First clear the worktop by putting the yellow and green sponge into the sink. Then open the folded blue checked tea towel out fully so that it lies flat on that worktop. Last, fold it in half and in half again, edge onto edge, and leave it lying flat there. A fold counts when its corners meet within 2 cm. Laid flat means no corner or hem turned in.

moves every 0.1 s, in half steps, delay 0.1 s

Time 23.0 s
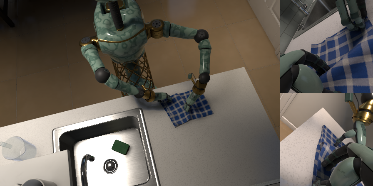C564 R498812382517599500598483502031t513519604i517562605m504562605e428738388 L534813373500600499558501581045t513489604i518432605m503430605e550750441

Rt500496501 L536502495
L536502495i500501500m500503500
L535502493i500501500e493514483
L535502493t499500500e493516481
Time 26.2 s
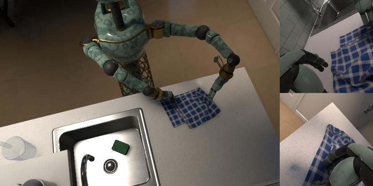C564 R502809382499600500600501508032t513517605i517562605m504562605e438733395 L562783378500600499558501581069t513502604i518420605m504419605e550743443

hold
L493500504
hold
hold
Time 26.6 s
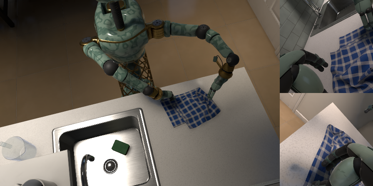C564 R502809382499600500600501508032t513517605i517562605m504562605e438733395 L562783379500600499558501581069t513502604i518420605m504419605e550743443

R500498508502494491500 L454518490
R503500512502488485500 L413536476
R503502512502486485500 L397540471502500499500e498512494
R503500512502486485500 L397542471e496514478
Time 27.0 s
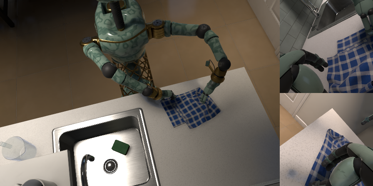C564 R504809383506600501599494514032t513517605i517562605m504562605e436735393 L550788375500600500558500581069t513502604i518420605m504419605e551744445

R504500514502488483500 L400544473502500499500e493512473
R504502514502488485500 L405546476
R503508510502492491500 L420546480500500500500
R500514506 L438546483
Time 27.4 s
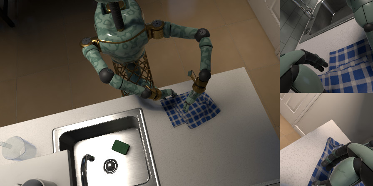C564 R505810385516599504596483523032t513517605i517562605m504562605e432741389 L530798368501600502558498581069t513502604i518420605m504419605e549746440

R497514505 L447546487
R497512503 L454546490
R497508503 L470540496
R495506503 L488532501
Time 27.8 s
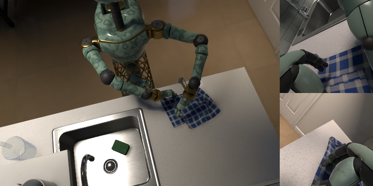C564 R506812386517599504596483523032t513517605i517562605m504562605e432744389 L520809365501600502558498581069t513502604i518420605m504419605e547748433

R497506503 L497524503
R499506502t500498500 L499518502
L498510501
L500504500
